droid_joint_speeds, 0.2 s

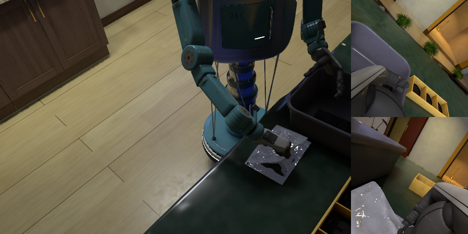R joints 55 -3 -47 37 77 -39 -42, 590 70 790, -3 36 -93, 64 72 26, 0, tips 14 36 125, 17 49 125, 6 45 63. L joints -6 12 -13 141 -16 -62 129, 464 196 990, 84 -53 -15, -43 -80 43, 96, tips 15 12 123, 21 -106 124, 4 -106 125. Torso joints 310. Camera 1229 -172 1696, -69 -11 -72, -2 99 -14

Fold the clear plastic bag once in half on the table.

[0.00, 0.00, 0.00, 0.00, 0.00, 0.00, 0.00, 0.92, -0.003, -0.085, 0.012, -0.012, 0.109, 0.015, 0.000, 0.002, 0.031, 0.00, 0.00, 0.00, 0.00, 0.00, 0.00, 0.00, 0.00, 0.000, 0.000, 0.000, 0.000, 0.000, 0.000, 0.000, 0.000, 0.000, 0.000]
